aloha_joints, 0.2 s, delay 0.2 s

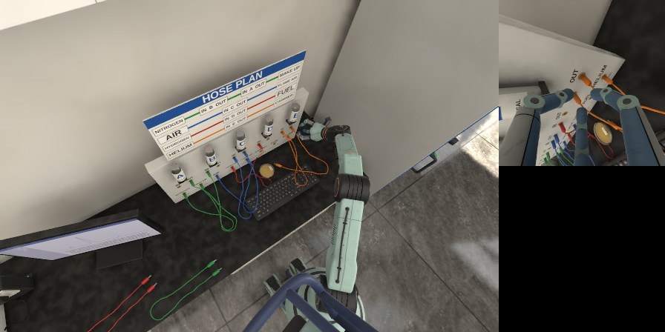R joints 44 49 62 -111 -50 -81, 642 -409 217, 78 16 -61, -63 13 -77, 29, tips 0 -23 147, 20 12 147, -19 11 146. Torso joints 268. Base. Camera 168 242 1216, 39 -26 -89, -53 -85 1
[0.772, 0.857, 1.087, -1.938, -0.867, -1.416, 0.21, 0.000, -0.023, 0.147, 0.020, 0.012, 0.147, -0.019, 0.011, 0.146, 0.268, 0.000, 0.000, 0.000]

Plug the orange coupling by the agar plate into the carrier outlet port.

[0.794, 0.736, 1.323, -1.870, -0.872, -1.590, 0.20, 0.000, -0.023, 0.147, 0.020, 0.012, 0.147, -0.019, 0.011, 0.147, 0.268, 0.000, 0.000, 0.000]
